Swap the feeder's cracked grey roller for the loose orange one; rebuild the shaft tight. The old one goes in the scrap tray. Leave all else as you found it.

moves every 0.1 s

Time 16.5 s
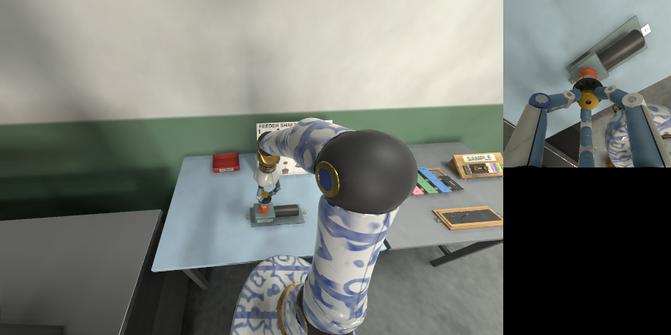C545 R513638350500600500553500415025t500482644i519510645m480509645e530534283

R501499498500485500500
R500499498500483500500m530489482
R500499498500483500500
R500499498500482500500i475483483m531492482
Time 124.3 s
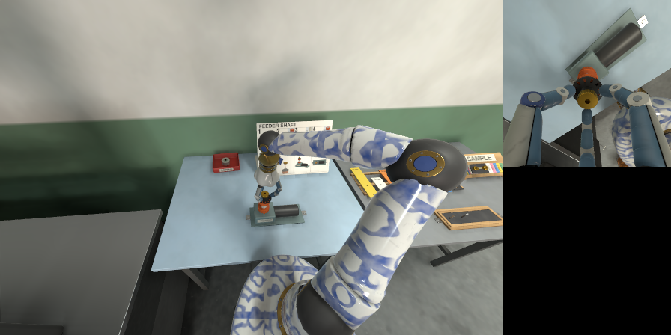C545 R513638350500600500550500413043t500471646i525515647m475515647e571549299

R501500500500467500500
hold
R499500500500498500500
hold
Rt500502501i497498500m503498500
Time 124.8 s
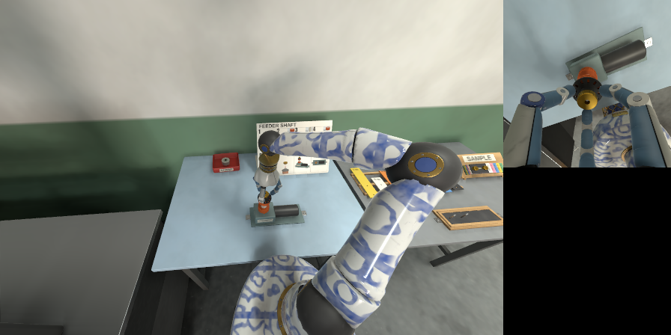C545 R513638350500600500566500425043t500471646i525515647m475515647e575553302

Rt500508501i492495500m508495500
R500500499500501500500t500512500i489493500m511494500
Rt500504499i496498499m504498499
R500500500500502500500t500508496i489494494m512493494
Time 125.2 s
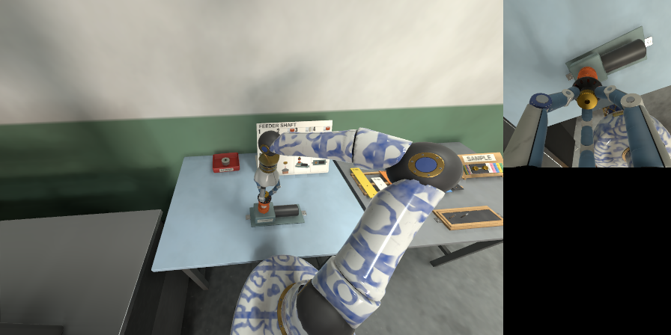C545 R513638350500600500566500425029t500478648i519511648m480511648e574552302

R500500500500503500500t500514492i481490488m519489488
R500499500500508500500m520489489
R500499500500525500500t500514493
R500499500500544500500i481491490m520489489
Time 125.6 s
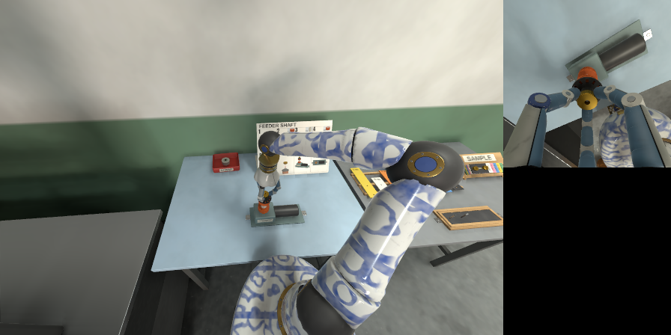C545 R513638350500600500558500419026t500479646i519509646m481511646e573551300

R500498500500554500500t500515493i479491489m521487488
R500498500499555500500t500516492i476490487m523485486
R500498500499555500500t500518491i473489485m525484484
R500498501500556499500
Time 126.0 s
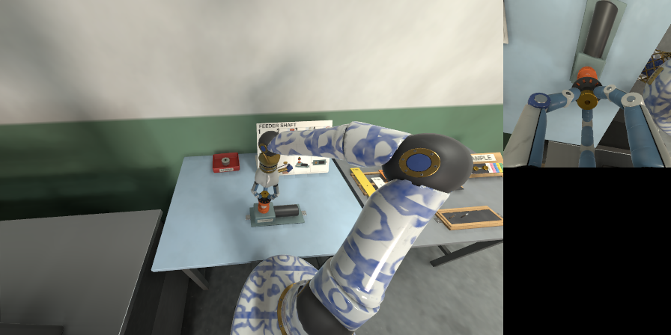C545 R513638350499600499477499403026t500480646i519509646m482511646e563543295

R500498501500556499500
R499498500500556500500i473490484
R500498501500555500500
R499498501500555500500
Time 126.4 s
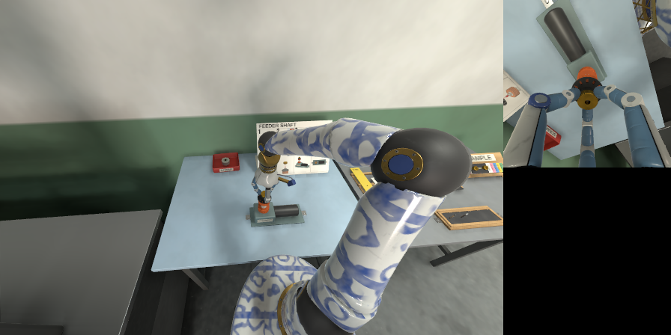C545 R513638350500600500419500442026t500480645i519509646m482511646e553538290

R499498501500556500500e486495495
R499498501500556500500
R500499501499555500500i472491484m523483484
R500499501499555500500
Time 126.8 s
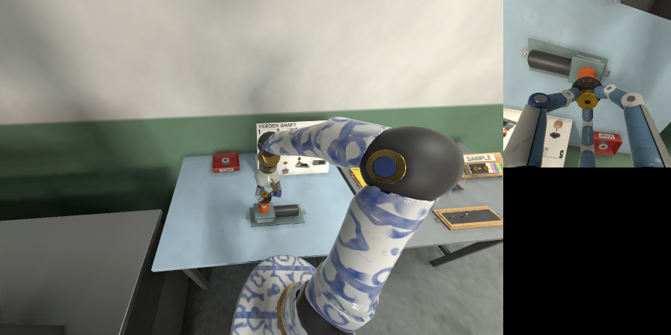C545 R513638350500600500404500528026t500480646i519509646m482511646e547536288

R499498501500556500500
R499498501500556500500
R500499501500555500500
R500499502500555500500
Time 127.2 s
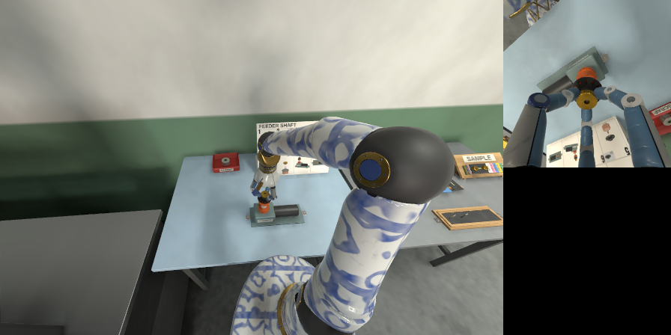C545 R513638349500600500453500588026t500479646i518510646m482510646e543535286

R500499501500556500500
R500499501500556500500
R500499501499556500500
R500499501499555500500
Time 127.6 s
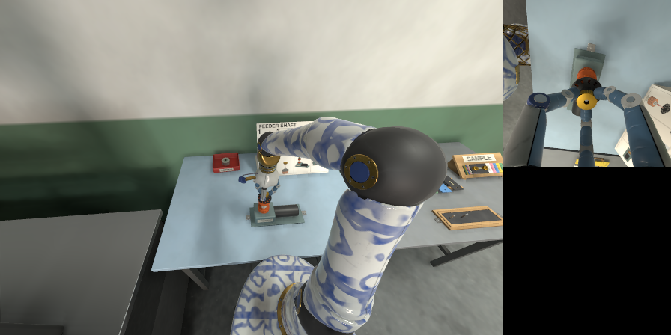C545 R513638350500600500522500597026t500479646i517510646m481509646e540535285

R500499501500555500500i475489485m525486484
R500499501500555500500e498500498
R500499501500556500500
R500499501500556500500
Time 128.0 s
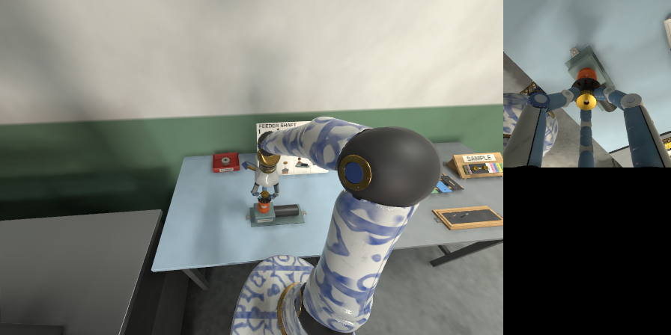C545 R513638350500600500586500552026t500479646i517510646m480509646e538534285

R500499500500556500500i476489485m527486483
R500499500500555500500
R500499500500555500500
R500499500500556500500
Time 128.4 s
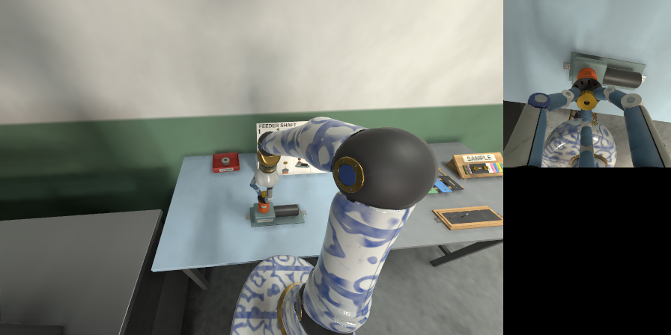C545 R513638350500600500594500465026t500480646i517510646m481510646e536534284

R500499501500556500500
R500499501499552500500
R500499501500533500500
R500499501500513500500
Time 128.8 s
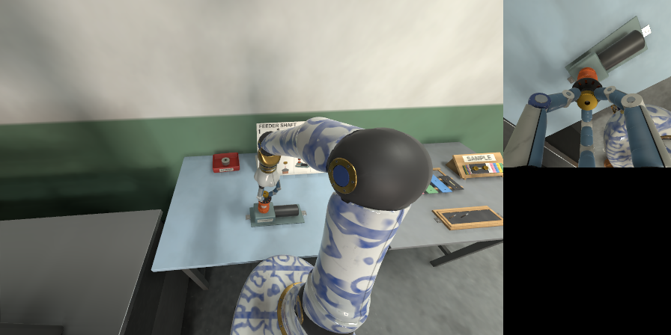C545 R513638350500600500550500413026t500480645i518510646m481510646e535534284

hold
hold
Rt500513494i480491489m521488488
R499499500500498500500t500505498i493497497m508496497
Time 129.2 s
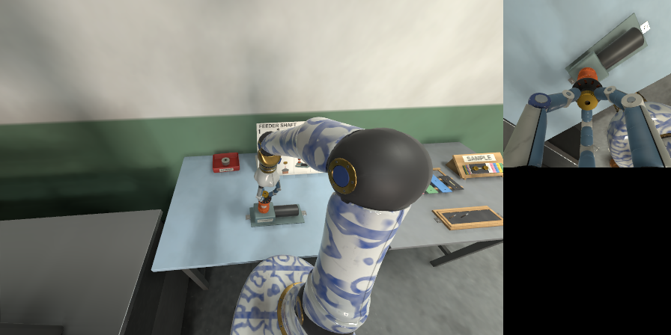C545 R513638350500600500548500412026t500480645i518511646m481511646e535534284

Rt500499500i501500500m499500500
R500499500500498500500t500499500i501500500m499500500
R500499500500496500500t500498500i501500500m498500500
R500500500500492500500t500498500i501501500m499500500
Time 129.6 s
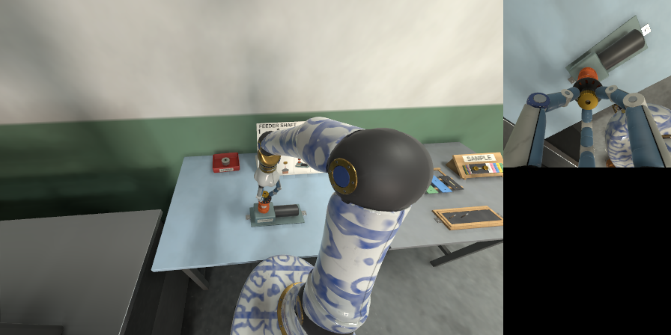C545 R513638350500600500552500415031t500478646i520512646m478512647e535534283

R500500500500475500500t500494500i504503500m496502500
R500500500500456500500i505503500
R500500500500446500500t500495500i504502500e506500502
R500500500501444500500
